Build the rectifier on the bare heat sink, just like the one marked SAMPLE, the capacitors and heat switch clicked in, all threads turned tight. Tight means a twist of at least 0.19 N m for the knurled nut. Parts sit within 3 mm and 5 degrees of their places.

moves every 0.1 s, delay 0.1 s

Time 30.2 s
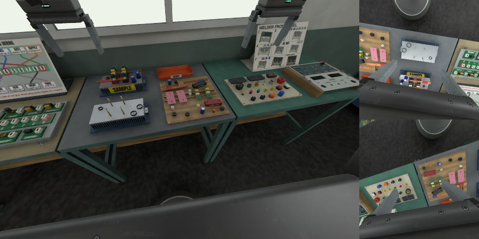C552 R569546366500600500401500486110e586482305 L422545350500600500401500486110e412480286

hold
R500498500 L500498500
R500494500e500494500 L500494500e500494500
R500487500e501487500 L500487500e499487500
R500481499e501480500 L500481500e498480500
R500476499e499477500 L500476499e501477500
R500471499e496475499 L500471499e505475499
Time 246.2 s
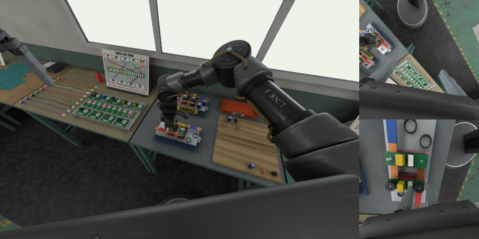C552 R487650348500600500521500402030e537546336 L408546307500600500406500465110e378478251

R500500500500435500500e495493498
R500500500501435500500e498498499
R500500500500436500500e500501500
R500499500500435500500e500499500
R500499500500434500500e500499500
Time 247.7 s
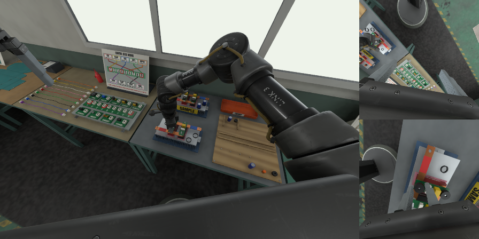C552 R487650347500600500458500591030e535543336 L408546307500600500406500465110e378478251

R500500500500487500487
R500500500500522500500
R500500500500548500500
R500500501500562500500
R501500501500564500500
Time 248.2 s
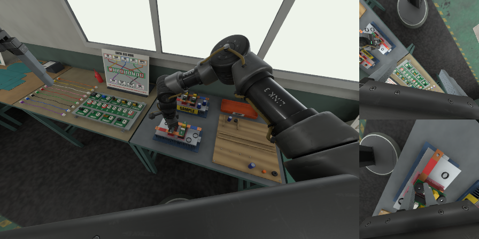C552 R486649348500600500475500597023e537547336 L408546307500600500406500465110e378478251

R501500501500566500500
R501500501500565500500
R501500501500565500500
R501500500500565500500e505510500
R501500500500565500500e503505500
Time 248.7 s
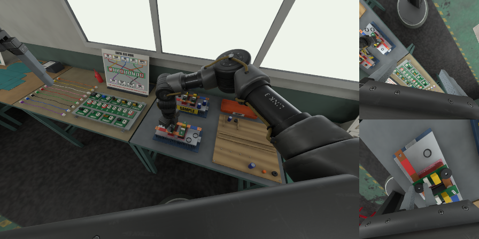C552 R486649348500600500576500565022e540555337 L408546307500600500406500465110e378478251

R501500500500565500500e501500500
R501500500500565500500e501499500
R501500500500565500500e501499500
R501500500500565500500e502501500
R501500499500563500500e503502500
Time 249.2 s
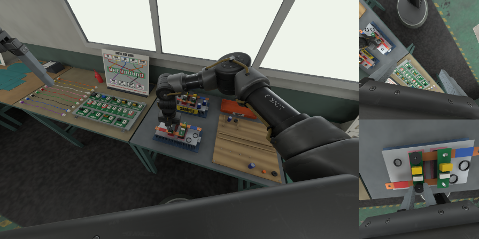C552 R487650348500600500592500460022e541556337 L408546307500600500406500465110e378478251

R500500500500487500500e499499500
hold
R500500500500469500500
hold
hold
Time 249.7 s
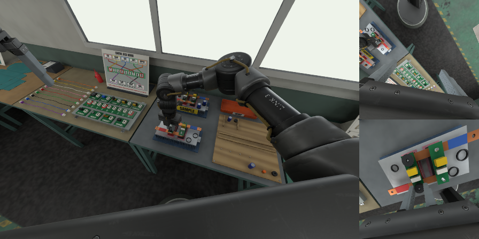C552 R487650348500600500592500460022e541555337 L408546307500600500406500465110e378478251

R500500499500504500490
R500500499500508500490
R500500499500512500490
R500500499500514500500e499498500
R500500499500512500500
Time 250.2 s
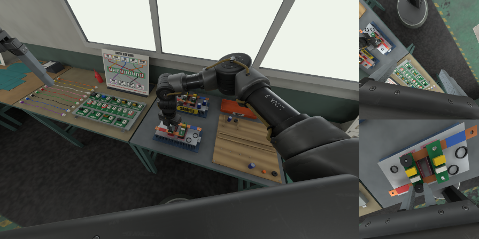C552 R487650348500600500587500450022e541556337 L408546307500600500406500465110e378478251

R500500499500509500500
R500500499500507500500e499498500
R500500500500506500500
R500500500500498500500
R500500500500497500500
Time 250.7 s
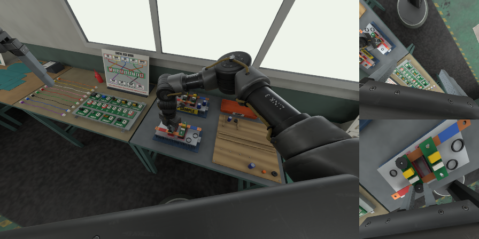C552 R487650348500600500580500440022e541555337 L408546307500600500406500465110e378478251

hold
hold
hold
R500500500500499500510
hold
hold
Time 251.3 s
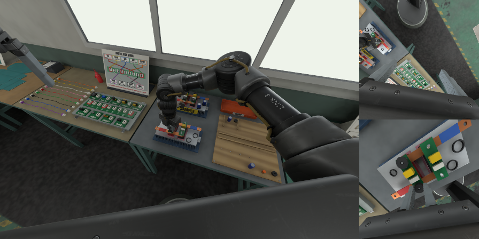C552 R487650348500600500582500443031e540555337 L408546307500600500406500465110e378478251

R500500500500500500500
R501497499
R504492498
R511488496
R525488491500499500500
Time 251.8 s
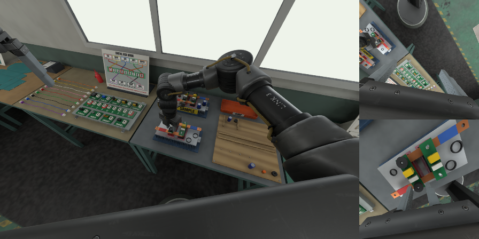C552 R489648347500600500582500443032e543553338 L408546307500600500406500465110e378478251

R539492485500497500500e539485507
R550498481500497500500e546489505
R554504479499497500500e551495504
R556508479499497500500e553503501
R555510479500496500504e551504498
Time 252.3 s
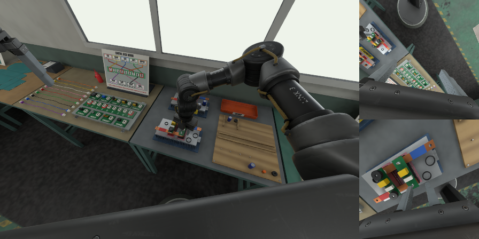C552 R512647338500600500585500447032e565549340 L408546307500600500406500465110e378478251

R555511478500496500500e550505495
R555510478500496500500
R556510478499497499500
R556510478499497499500
R555511479499497500500
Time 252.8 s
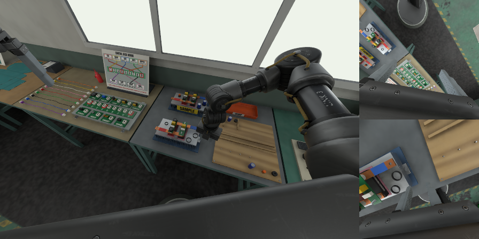C552 R539652327500600500588500452036e591552336 L408546307500600500406500465110e378478251

R554511479500497500500
R555510479500497500500e554505474
R554510479500496500500
R554510479500496500500
R555510478500497499500e557514455
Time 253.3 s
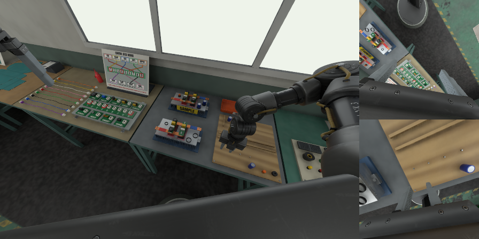C552 R567657317499600500591501458036e619556321 L408546307500600500406500465110e378478251

R555510479500497499500
R556511478500497499500
R555511479500497500500
R554510479500497500500
R554510479500496500500
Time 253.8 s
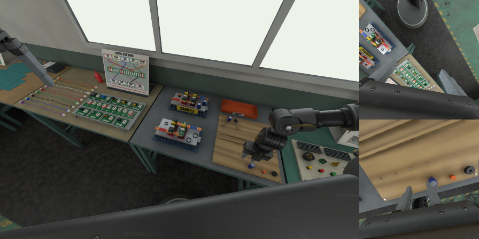C552 R594662306500600500593500463036e644559293 L408546307500600500406500465110e378478251

R554510479500496500500
R554510479500496500500
R552510480500497500500
R545511483500497500500
R534510487
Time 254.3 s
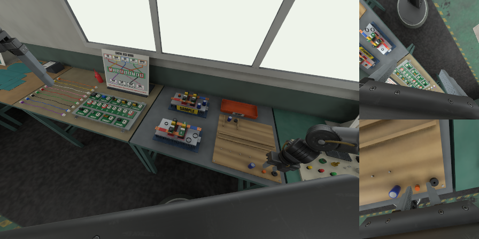C552 R620668297500600500595500469036e655557266 L408546307500600500406500465110e378478251

R522509492
R511507496
R504504498
R501501499
hold
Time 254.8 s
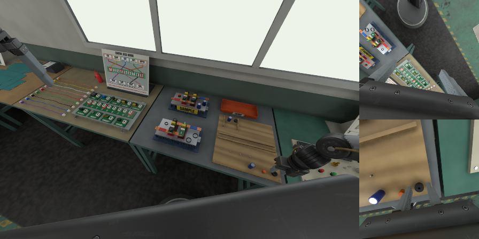C552 R626671294500600500595500469036e656557262 L408546307500600500406500465110e378478251

hold
R499503500
R499507499
R499509499500499500500
R499508500
R500506500
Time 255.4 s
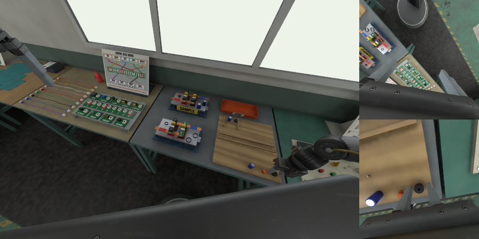C552 R626674294500600500595500470036e655558264 L408546307500600500406500465110e378478251

R500503500
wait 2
R499500500500500500464
hold
R500500500
hold
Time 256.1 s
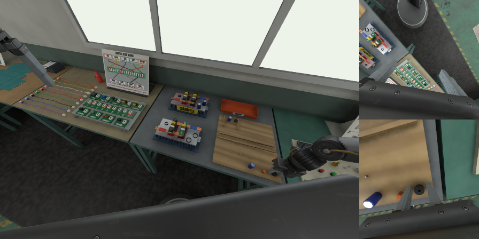C552 R625675294500600500595500470029e655558265 L408546307500600500406500465110e378478251

hold
hold
R499496500
R497490501
R489483506501498500500
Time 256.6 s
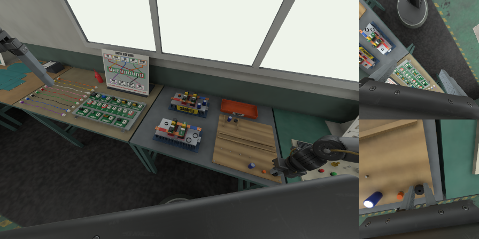C552 R625673294500600500595500470023e655558264 L408546307500600500406500465110e378478251

R477478513500496500500
R464477520500494500500
R455479526500493499500
R450483529500492499500
R448486530499492500500
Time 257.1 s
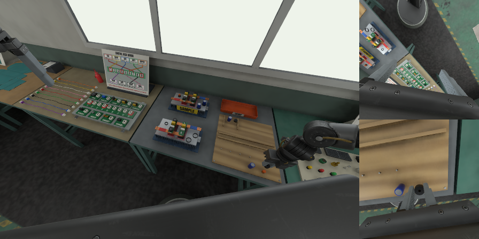C552 R608663304500600501598500480023e651559278 L408546307500600500406500465110e378478251

R447488530499492500500
R448488529500492500500
R448487529500491500500
R448487529500491500500
R448488529500492500500
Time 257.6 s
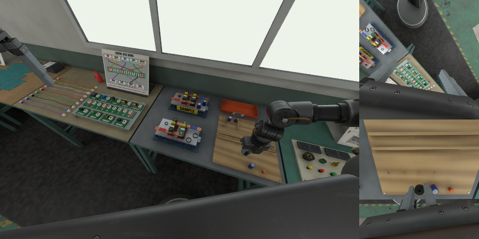C552 R582656319500600500600500494023e634560307 L408546307500600500406500465110e378478251

R448488529500492500500
R449488529500492500500
R448487529500491501500e450488538
R449488528500491500500e449481535
R449487529500492500500e446483531
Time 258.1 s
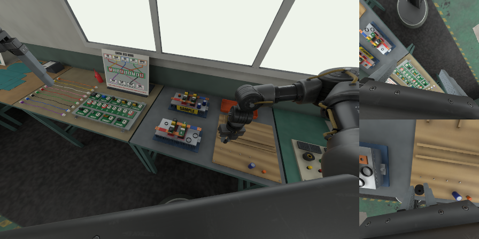C552 R556650333500600500600500509023e610556327 L408546307500600500406500465110e378478251

R448487529500492500500e449488525
R448487529501492501500e451491521
R449488529501491501500
R449487529501491500500
R449489529500492500500e443487511
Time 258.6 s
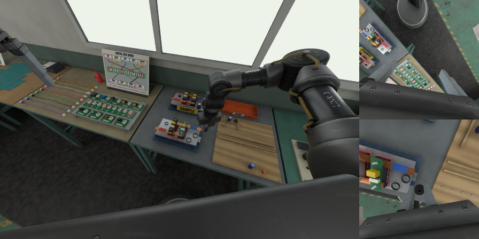C552 R530645348500600500597500524023e584551337 L408546307500600500406500465110e378478251

R449491529500492500500e441484508
R453496527500492500500e447490505
R459502523501493500500
R471509516501495501500
R485512509
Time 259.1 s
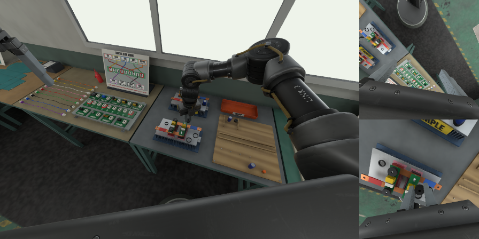C552 R508643360500600500594500535023e560548340 L408546307500600500406500465110e378478251

R496510504
R500505501
hold
hold
hold
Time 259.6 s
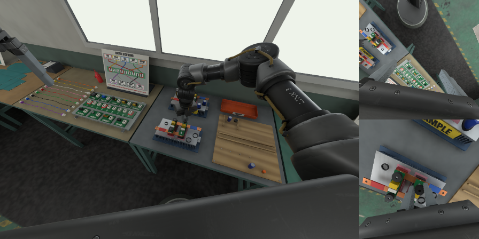C552 R507646361500600500593500536023e558550340 L408546307500600500406500465110e378478251

hold
R500501500
hold
R500503499500500499500
R500504499
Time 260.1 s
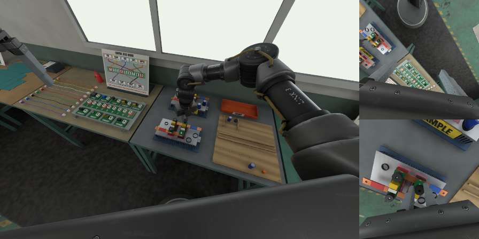C552 R507646361500600500593500536023e557550340 L408546307500600500406500465110e378478251

R500505499
R500506500
R500506500
R500505500
R500503500
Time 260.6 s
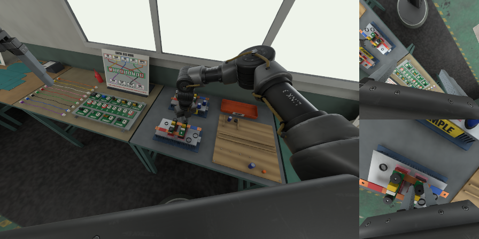C552 R507649361500600500593499536023e556552340 L408546307500600500406500465110e378478251

hold
hold
R501500500500525500500
R502500500500550501500
R502500500500564501500e507509500
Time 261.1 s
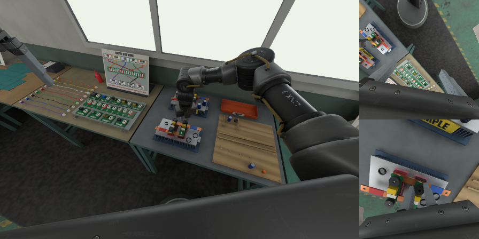C552 R507650361500600500600500504023e558555340 L408546307500600500406500465110e378478251

R502500499500564500500e504505499
R502500499500565500500e502501500
R502500498500561500500e503501500
R501500499500540500500
R500500499500514500510
